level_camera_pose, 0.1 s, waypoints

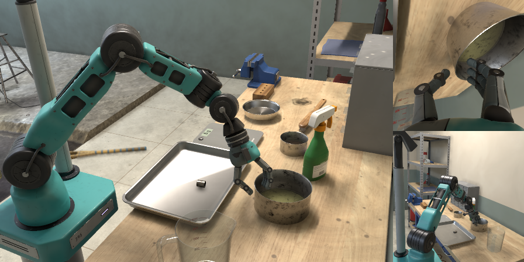R 138 622 849, 36 87 -35, 93 -30 22, 30, tips 0 -23 122, 19 22 123, 0 22 123, -19 22 123. Camera 704, -2 47 88, 100 4 0
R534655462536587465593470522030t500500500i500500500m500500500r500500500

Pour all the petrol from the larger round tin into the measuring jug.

R534664462535587466593471521018t500507500i500493500m500493500r500493500
